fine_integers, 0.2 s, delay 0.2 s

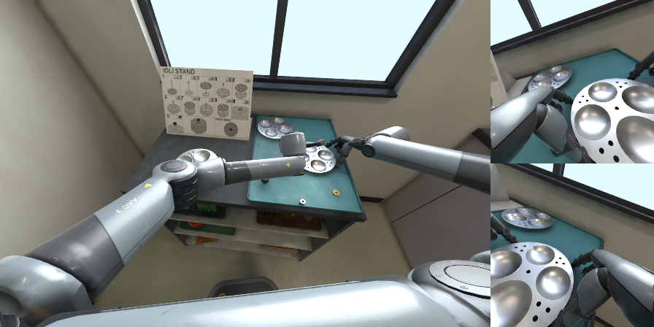R 580 -438 17, 2 30 -95, 99 -14 -3, 71, tips 17 -13 122, 29 105 123, 6 44 75, -13 40 67. L 589 -260 13, 0 -32 -95, -100 -6 2, 71, tips 17 13 122, 29 -106 124, 6 -43 75, -13 -40 67. Base. Head -5 50. Camera 126 -7 545, 64 -6 -77, -9 -100 0
58018,-43832,1679,-21985,-18972,-3170,7090,1675,-1310,12179,2896,10494,12349,560,4366,7500,-1312,4045,6687,58906,-26009,1340,21069,-19727,3207,7134,1719,1335,12174,2901,-10554,12362,560,-4344,7473,-1310,-4022,6658,0,0,0,-906,8724

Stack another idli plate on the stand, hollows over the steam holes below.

58046,-42906,1594,-22020,-18966,-3152,5110,1675,-810,12379,2821,9803,12512,560,4357,7493,-1323,4059,6698,58873,-26911,1020,21095,-19693,3181,5561,1704,803,12356,2851,-9750,12564,560,-4345,7483,-1312,-4022,6668,0,0,10,-911,8727
